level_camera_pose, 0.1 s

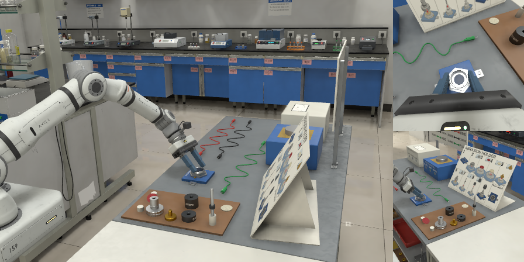R -17 632 1448, 56 73 -40, -59 1 -81, 45. Base. Camera 677, -1 32 95, 100 4 0
R496658612556573460441501419045 B500500500

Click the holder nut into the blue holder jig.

R496661612555573460441500420037
